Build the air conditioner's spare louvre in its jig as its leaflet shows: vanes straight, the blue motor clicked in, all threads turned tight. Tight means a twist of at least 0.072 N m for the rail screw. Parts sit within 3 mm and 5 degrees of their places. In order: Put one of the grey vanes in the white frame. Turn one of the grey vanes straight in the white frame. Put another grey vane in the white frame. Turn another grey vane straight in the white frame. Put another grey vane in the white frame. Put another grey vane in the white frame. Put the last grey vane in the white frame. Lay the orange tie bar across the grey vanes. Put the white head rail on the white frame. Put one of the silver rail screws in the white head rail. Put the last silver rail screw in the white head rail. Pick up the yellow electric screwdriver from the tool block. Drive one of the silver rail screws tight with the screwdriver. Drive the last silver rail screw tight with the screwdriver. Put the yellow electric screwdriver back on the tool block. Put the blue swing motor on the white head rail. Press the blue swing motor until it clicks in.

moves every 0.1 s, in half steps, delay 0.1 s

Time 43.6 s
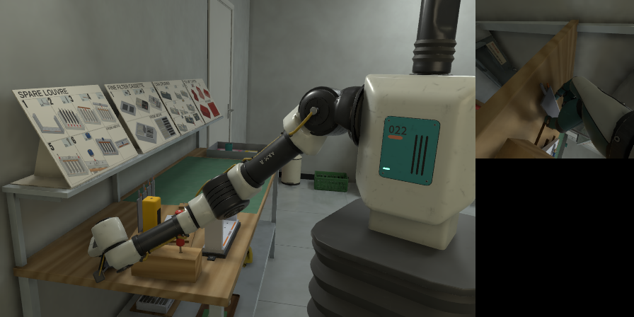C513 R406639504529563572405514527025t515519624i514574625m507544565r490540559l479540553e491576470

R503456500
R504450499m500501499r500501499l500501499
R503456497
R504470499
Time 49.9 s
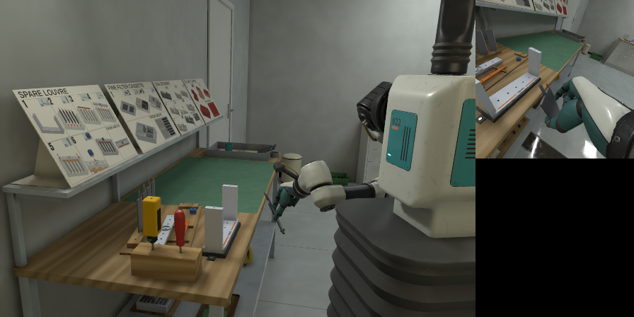C513 R528608525459591512500487599026t514518624i514574625m507545563r490543555l478542551e623578518

hold
hold
R464500512500504511500
R426502526499510523500
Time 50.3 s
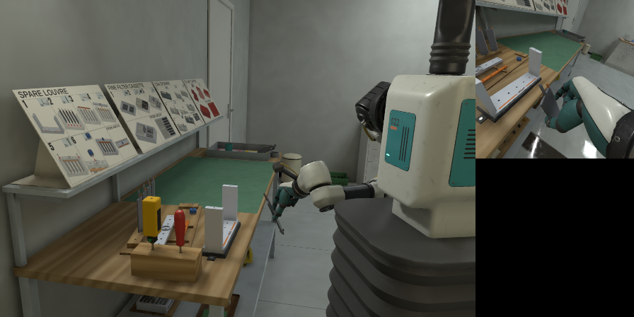C513 R526608526457590512501487599026t514518624i514574625m507545563r490543555l478542551e621578520

R404502539498512527500
R404502544498510527500
R410500547498510527500
R414498546498510530500
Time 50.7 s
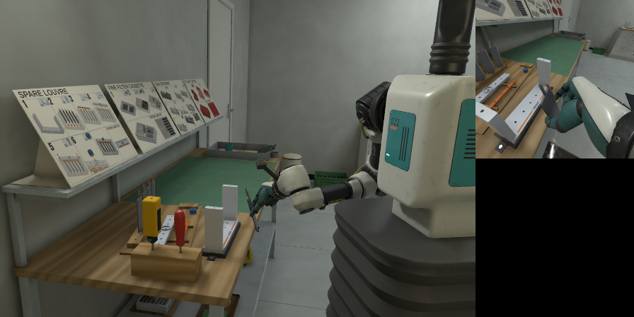C513 R509609534444582514510489599026t514518624i514574625m507545563r490543555l478542551e610578527

R420496546495508530500
R425496543495508527500
R437496541497506523500
R448500533497506517500
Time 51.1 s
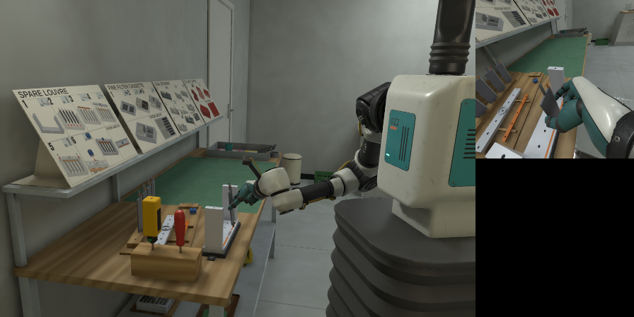C513 R492609544430570516518495598026t514518624i514574625m507545563r490543555l478542551e599577533

R470510518498502510500
R489522503
R500522497
R500514497
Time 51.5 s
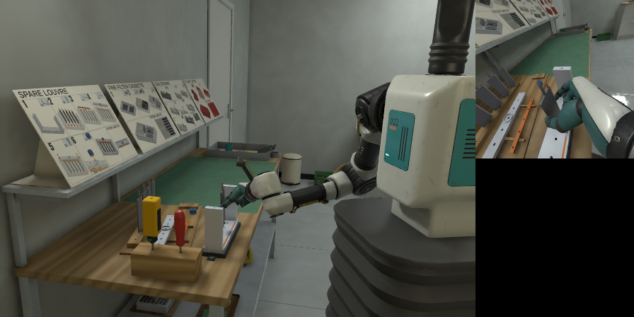C513 R487612548426566516519497598026t514518624i514574625m507545563r490543555l478542551e595580530

hold
hold
hold
hold
hold
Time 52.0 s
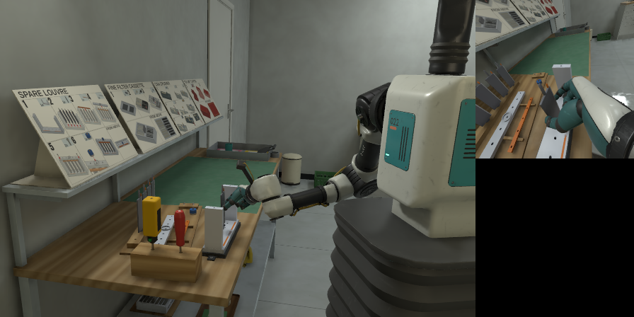C513 R487613548426566516519497598026t514518624i514574625m507545563r490543555l478542551e595580529

hold
R500498497
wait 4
R497498497
R496500498
hold
hold
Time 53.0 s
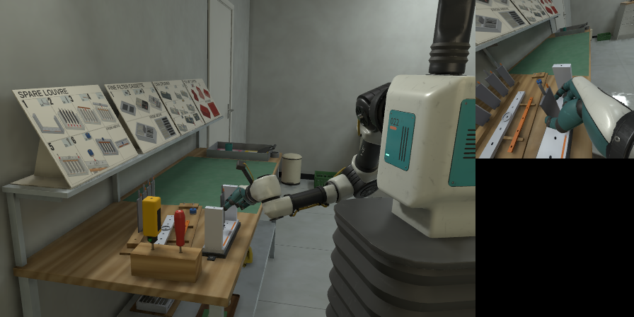C513 R487613548426566516519497598026t514518624i514574625m507545563r490543555l478542551e595581529

hold
R499502496
R497506494
R496508496
R497504497
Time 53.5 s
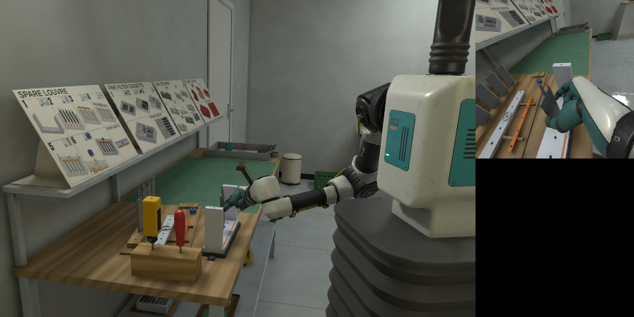C513 R486615547426566516519497598026t514518624i514574625m507545563r490543555l478542551e595582527

hold
R500500497
hold
R500502497
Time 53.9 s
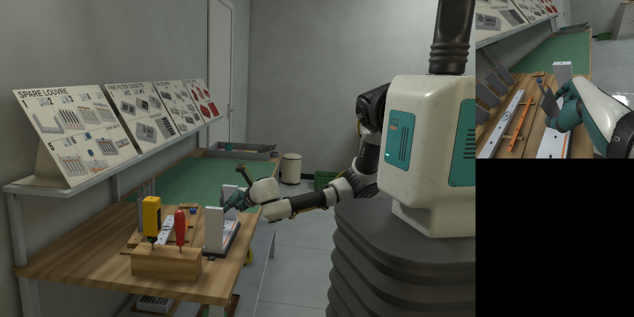C513 R486615547426566516519497598026t514518624i514574625m507545563r490543555l478542551e595583527

R499504499
R499506499
hold
hold
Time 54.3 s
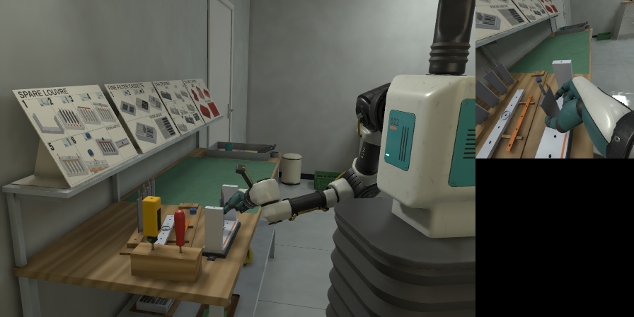C513 R486617547426566516519497598026t514518624i514574625m507545563r490543555l478542551e595583526

hold
R500502497499500501500
R501508499498500504500
R503510500498500504500
R503510500497500503500
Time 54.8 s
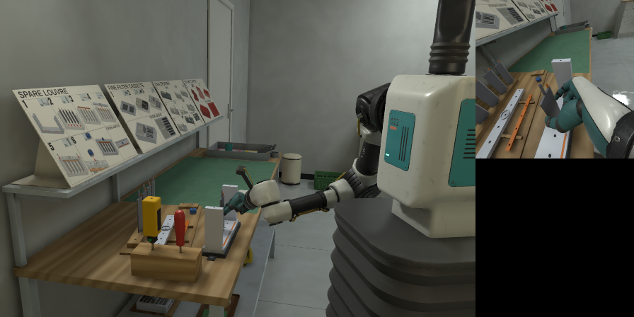C513 R486618548425564516519499598026t514518624i514574625m507545563r490543555l478542551e596583526

R501504499499500501500
hold
hold
Rt500513498i502486498
Rt500505500i501495500
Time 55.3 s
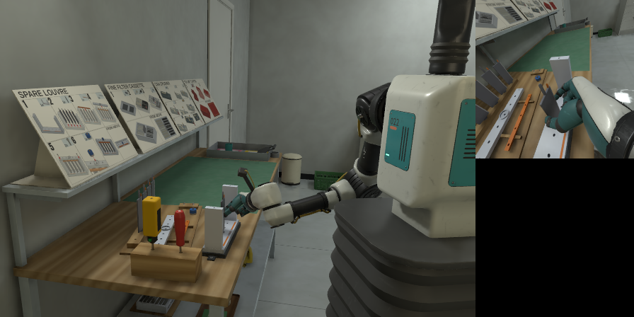C513 R487619548424564515519500598026t514518624i514574625m507545563r490543555l478542551e597583526

Rt500499500i500501500
Rt500497500i500503500
Rt500495500i500505500
Rt500494500i500506500m500499505r500498504l501498503
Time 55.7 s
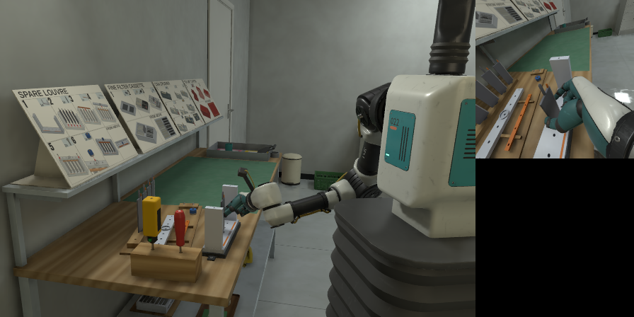C513 R487619548424564515519500598029t514516624i514576625m507545563r490543555l478542551e597583526

Rt501496500m500500506r500499503l500499503
Rt501499500i501502500m500500506r500498507l500499504
Rm500500506r500499504l500499502
Rm500499505l501498504
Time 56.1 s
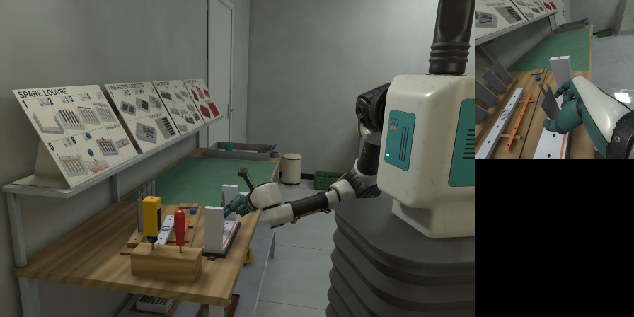C513 R487619548425564515519500598036t514511624i514581625m507544569r490541559l478541554e597583526

Rr500500502
Rr500500502l501499503
Rr500500502
Rr500500502l500500502
R509496495t500503500i500497500r500500502
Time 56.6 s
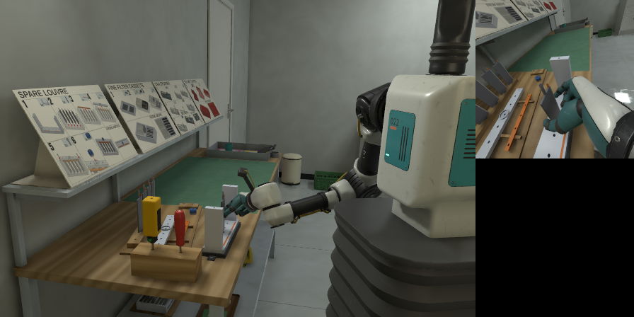C513 R487619548424564515519500598035t515512624i515581626m507543574r490540565l479539559e597583526

R526490492t501509499i501492499m500500499r500500499l500501499
R543474490t500504500i500497500m500500501r500500501l501500500
R555454489t500499500i500502500
R548450484503494497500
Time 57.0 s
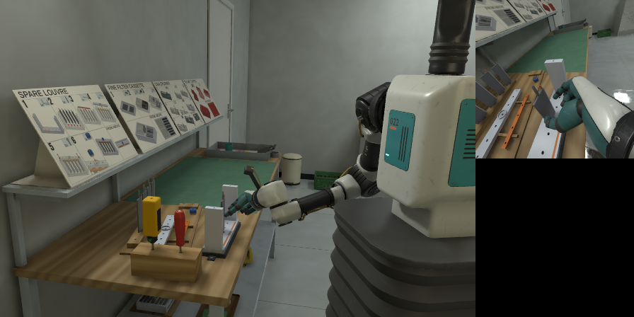C513 R495615546424564515519500598028t515517624i515577625m507543574r490540566l479539559e602576532

R529458478510486490500
R506470478517480486500
R494474476523476484500
R489478474524474482500
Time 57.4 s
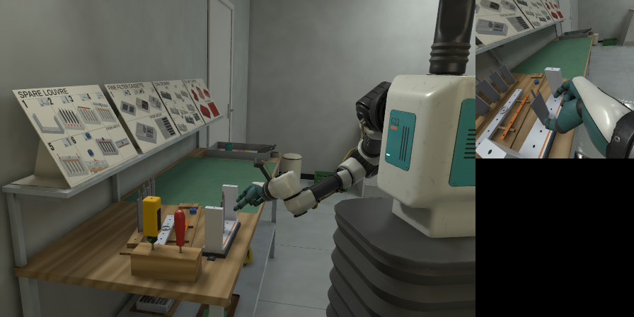C513 R499609543427567513509491599032t515514624i515580625m507543574r490540566l479539559e604567539

R489478471523472481500
R489480474522472482500
R488478473523472484500
R486480474523474484500
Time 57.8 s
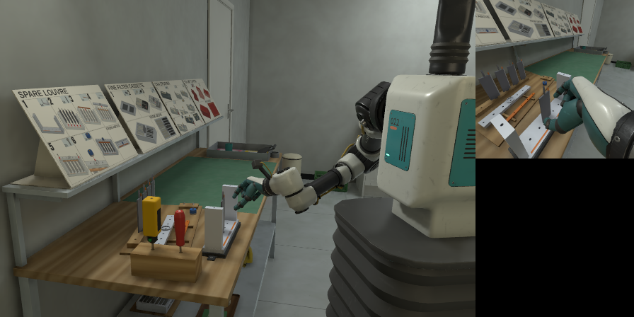C513 R497604538435575511485473595032t515514624i515580625m507543574r490540566l479539559e602563542

R485480473524474482500
R485480473524472482500
R485482473523472484500
R485482473523474484500
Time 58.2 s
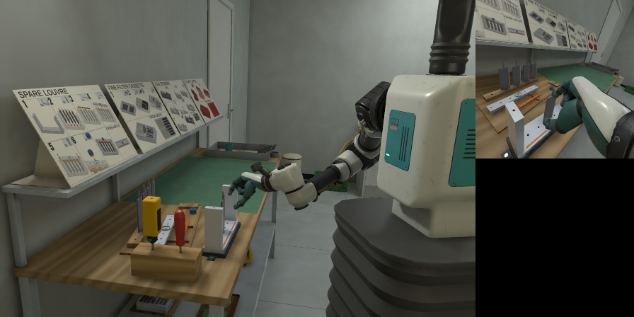C513 R494601533442581512464461585032t515514624i515580625m507543574r490540566l479539559e600560545

R484482471523474484500
R484482471523474484500
R482482473523474484500
R481484471523474484500
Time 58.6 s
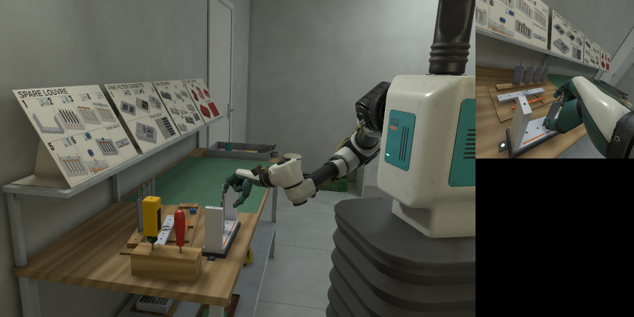C513 R492598528450585516445454570032t515514624i515580625m507543574r490540566l479539559e598560546

R479484473523472484500
R481486474523472484500
R481486474524472485500
R479486473524472485500
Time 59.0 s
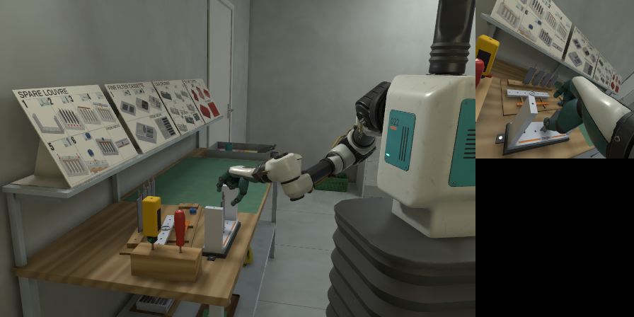C513 R489595525456587520429452552032t515514624i515580625m507543574r490540566l479539559e595558547

R481486474523472484500
R479486475523472484500
R478490477523472486500
R478490477523472486500
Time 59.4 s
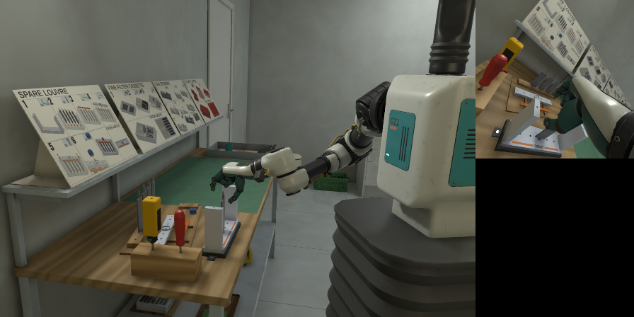C513 R485593520461588527415455525032t515514624i515580625m507543574r490540566l479539559e592561546

R478490477523472486500
R478490477523472486500
R479492478523472486500
R481492480523470486500
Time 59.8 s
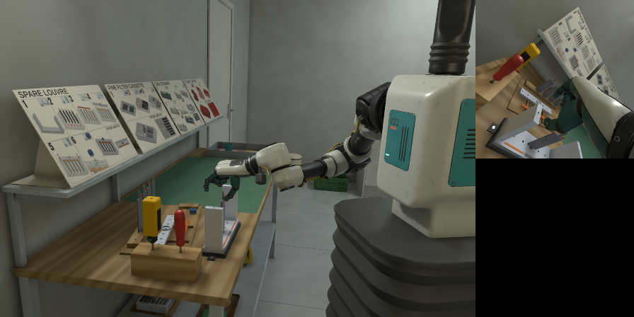C513 R481591517464587534408461501032t515514624i515580625m507543574r490540566l479539559e590567542

R481492480523470486500
R479492481523470486500
R479494481523472486500
R479494481524472488500
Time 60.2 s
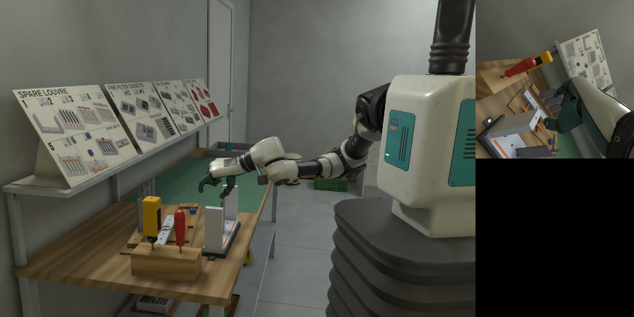C513 R478590515465585540407471479032t515514624i515580625m507543574r490540566l479539559e587569540

R481494480523470489500
R482494481523470489500
R481494483523470486500
R481496483522472488500
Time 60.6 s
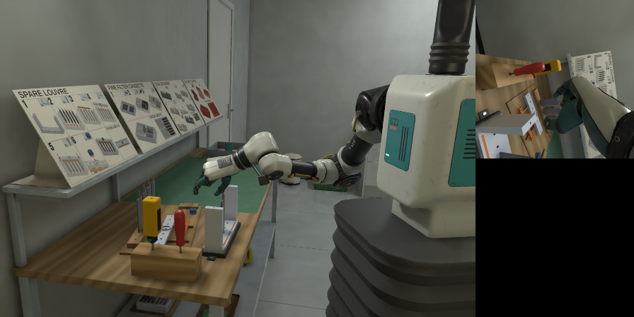C513 R474589512463581546411484456032t515514624i515580625m507543574r490540566l479539559e582576535

R482494484522472488500
R486496486519476491500
R490496490513482493500
R494498494507490496500
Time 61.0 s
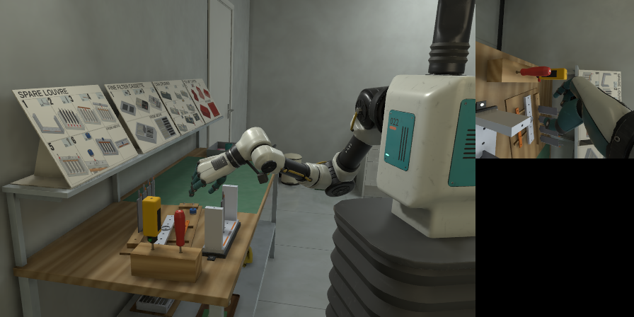C513 R471588510460577550420498440032t515514624i515580625m507543574r490540566l479539559e576581530

hold
hold
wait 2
B498498502
B496495504
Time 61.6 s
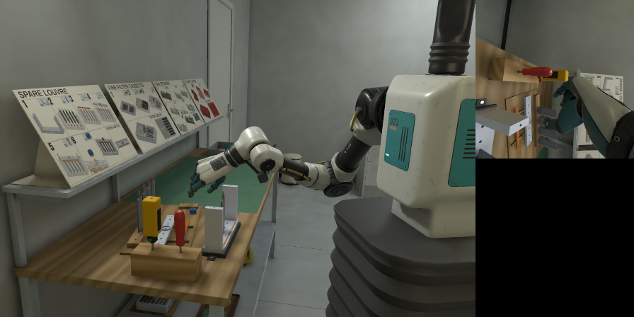C513 R471588510460577550422500437032t515514624i515580625m507543574r490540566l479539559e575581530

B493493507
B491491509
B488488511
B486486513
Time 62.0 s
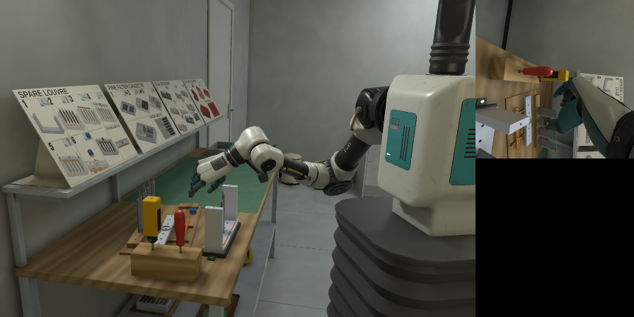C513 R471588511459577549423500436032t515514624i515580625m507543574r490540566l479539559e576580534

B485484515
R502496496 B483481517
B481479519
B479478521
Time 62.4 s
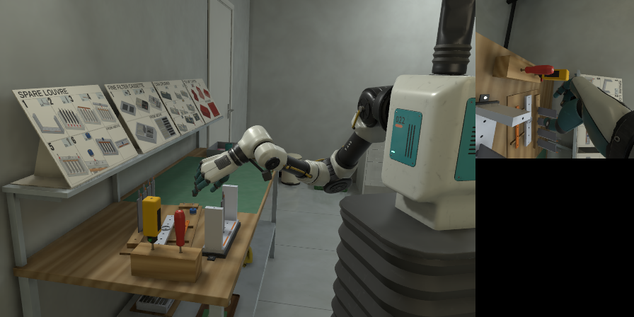C513 R473588513457577547426500433032t515514624i515580625m507543574r490540566l479539559e576581539

B477475523
B475474525
B474472526
B472471527
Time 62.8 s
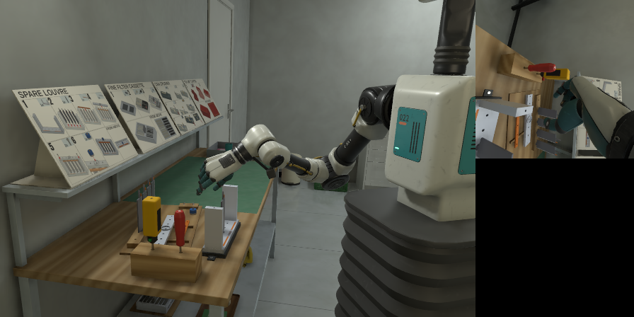C513 R476588516454577545431500428032t515514624i515580625m507543574r490540566l479539559e577581549

B471469529
B471468530
B470466531
B469466531
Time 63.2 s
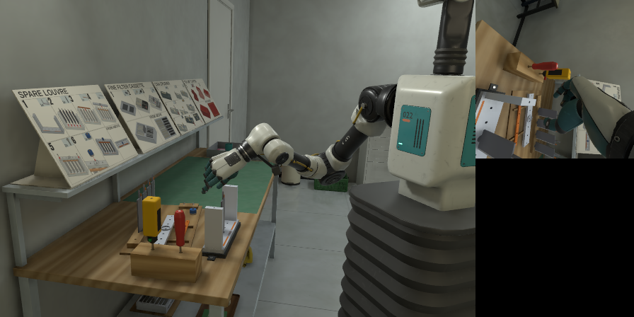C513 R479588521450577540438500422032t515514624i515580625m507543574r490540566l479539559e576581565

B468466532
B467465533
B467465533
B466463533
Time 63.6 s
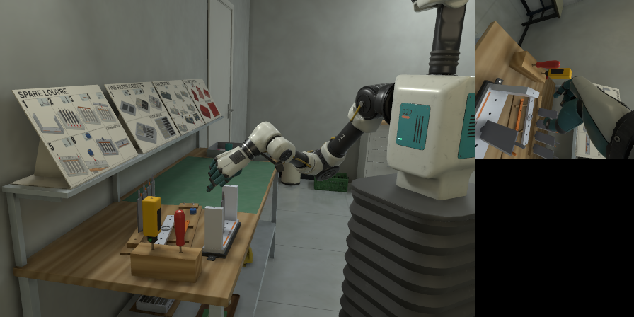C513 R482588526447577536444500417032t515514624i515580625m507543574r490540566l479539559e575581576

B467464533
B468464533
B468465533
B468465533
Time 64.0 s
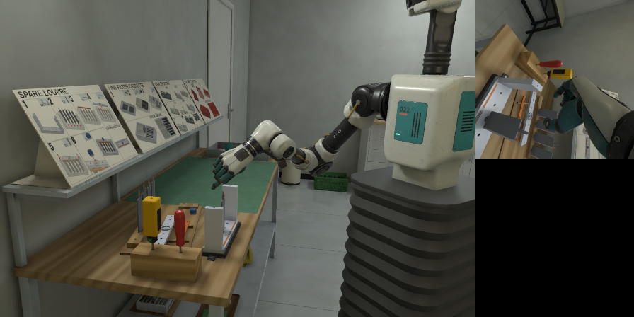C513 R484588533443577530454500411032t515514624i515580625m507543574r490540566l479539559e571581594

B468466532
B469466531
B470468530
B471469529
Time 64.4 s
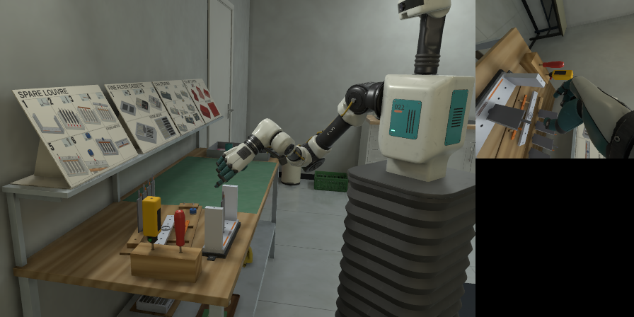C513 R486588538441577525461500408032t515514624i515580625m507543574r490540566l479539559e568581604

B472470528
B474471526
B475473525
B476475524
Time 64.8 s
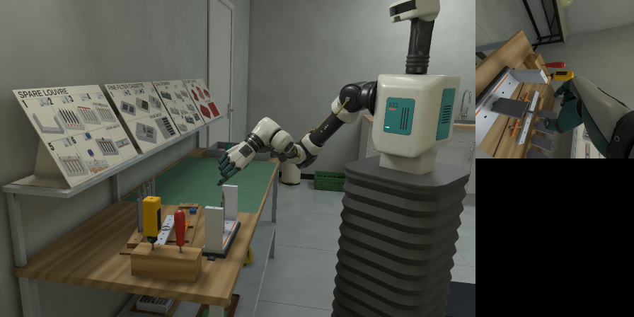C513 R487588544439577519470500405032t515514624i515580625m507543574r490540566l479539559e562581619

B478477521
B480479520
B482481518
B484483516
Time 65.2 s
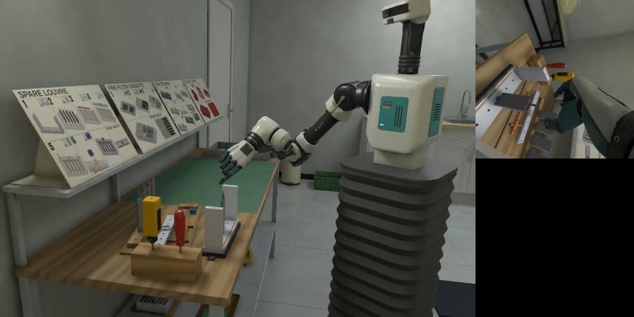C513 R487588548438577515476500403032t515514624i515580625m507543574r490540566l479539559e558581627

B486485514
B488488512
B491490509
B493492507
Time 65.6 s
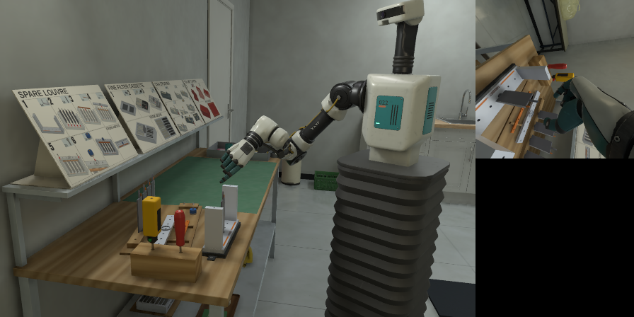C513 R487588550437577513480500402032t515514624i515580625m507543574r490540566l479539559e555581631

B495495505
B497497503
hold
hold
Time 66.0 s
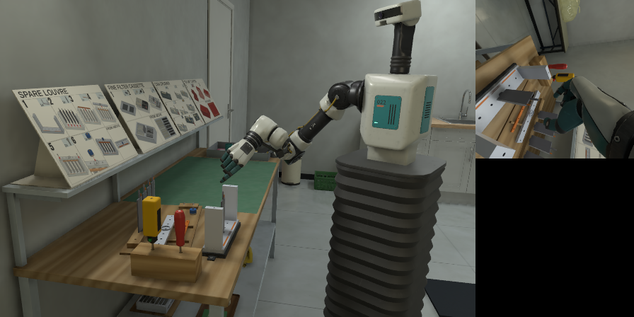C513 R487588551437577512481500402032t515514624i515580625m507543574r490540566l479539559e554581633

hold
R500520480
R499540467
R502544468
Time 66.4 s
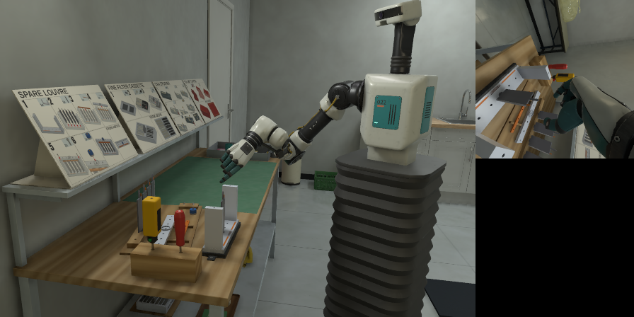C513 R487591549437577512481500402032t515514624i515580625m507543574r490540566l479539559e559588625

R502528484
R502512496
hold
hold
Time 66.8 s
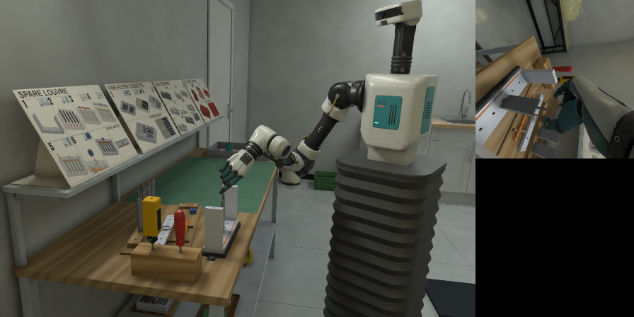C513 R487596546437577512481500402032t515514624i515580625m507543574r490540566l479539559e563591621

hold
hold
hold
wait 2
R501514504501498501500
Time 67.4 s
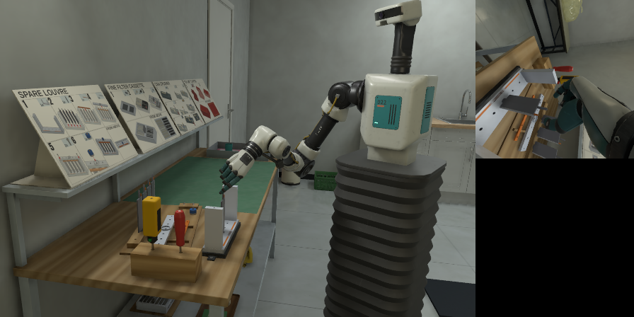C513 R487596546437577512481500402032t515514624i515580625m507543574r490540566l479539559e563591621

R500532508501496501500
R501544507
R501540501
R501534499
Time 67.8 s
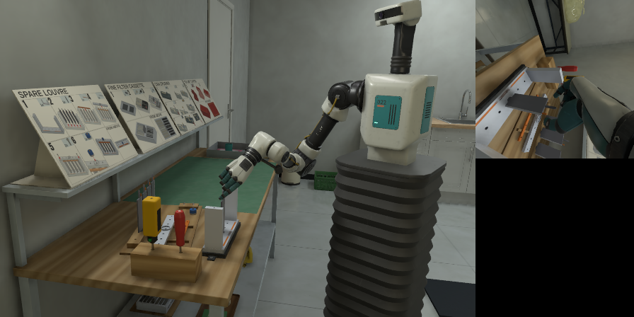C513 R487604548436576511483500402032t515514624i515580625m507543574r490540566l479539559e566592624

R502522496
R503512497
R501504499
hold
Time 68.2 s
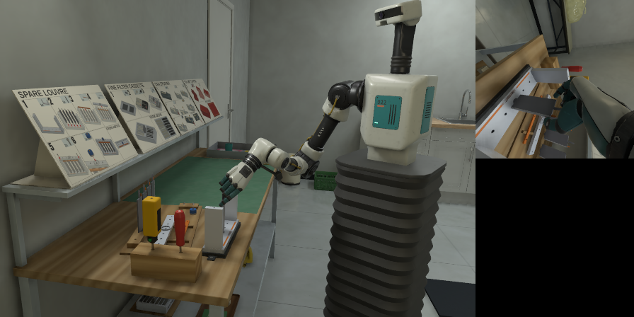C513 R487608547436576511483500402032t515514624i515580625m507543574r490540566l479539559e568593623

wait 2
Rt500505500i500495500
hold
Rt500505500i500495500
Rt500501500i500499500
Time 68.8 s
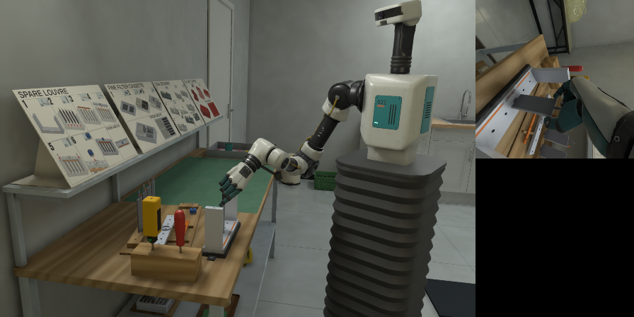C513 R487608548436576511483500402027t515518624i515576625m507543574r490540566l479539559e568593624

Rt500505499i500494499m500500499r500500499
Rt501512498i501487498m500500497r500500497l500500498
Rt501517497i502483497
Rm500500497r500500497l501500497
Rt501518497i502483497m500500497r500500497l501501497
Rm500500497
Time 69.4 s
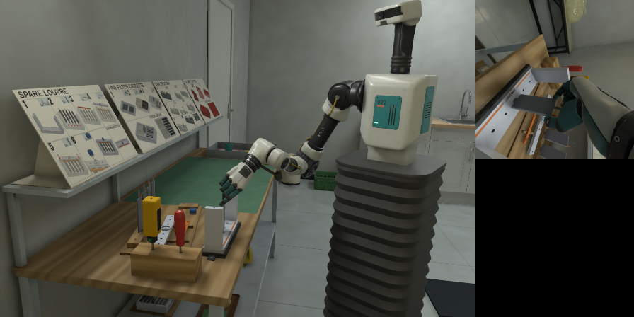C513 R487608548436576511483500402025t515519624i516575625m507543569r490540561l479539555e568593624

Rm500500497r500500497l500500498
Rm500500497r500500497l500500498
hold
R501496499500502500500m500500497r500501497l500501498
R502496496500514500500
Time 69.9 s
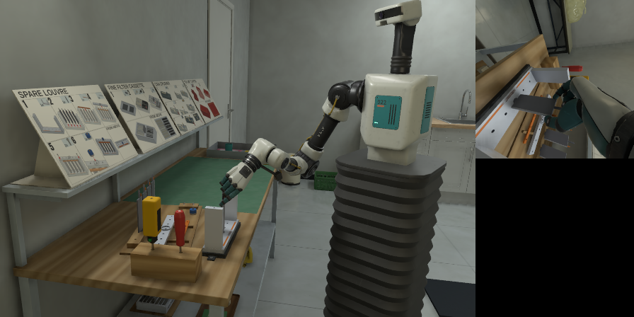C513 R487608548436576512482500402025t515519624i516575625m507543566r490540558l479540553e568593623

R500496494500530500500
R500498492500538500500m500501498r500501499l500501499
R500498492500538500500
R500498494503538500500
